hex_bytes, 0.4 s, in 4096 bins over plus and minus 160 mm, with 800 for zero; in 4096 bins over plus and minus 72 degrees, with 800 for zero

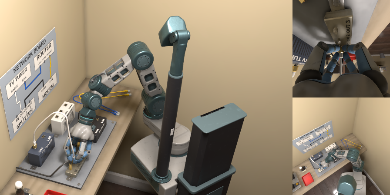R -220 1249 1172, -23 81 -54, 41 -42 -81, 16, tips 0 -19 157, 17 0 158, 0 16 158, -16 0 158. Base. Camera 1312, 4 61 79, 100 -7 0

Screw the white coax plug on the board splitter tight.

81A81F80E9F860CBDFFFF80088A7AD73F80077680073977C8CC800781800800800
